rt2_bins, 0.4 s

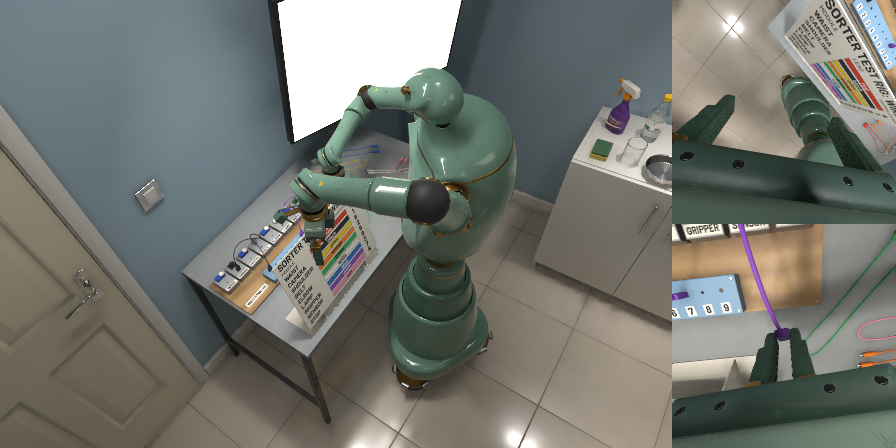R 392 -211 141, 2 -2 -100, -46 -89 1, 15. L 378 288 500, 0 0 -100, 0 -100 0, 110. Base. Camera 222 1044 1487, 9 -64 -77, -100 -3 -10

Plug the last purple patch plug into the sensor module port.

0 199 102 142 79 43 120 254 128 128 128 128 128 128 0 128 128 128
